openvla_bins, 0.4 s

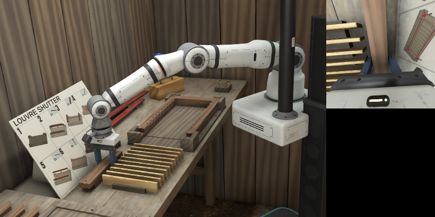R -202 203 1576, 7 93 37, -93 -7 37, 45. Base. Camera 769, -7 -93 -36

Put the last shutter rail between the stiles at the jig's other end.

128 128 128 128 128 128 68 128 128 128
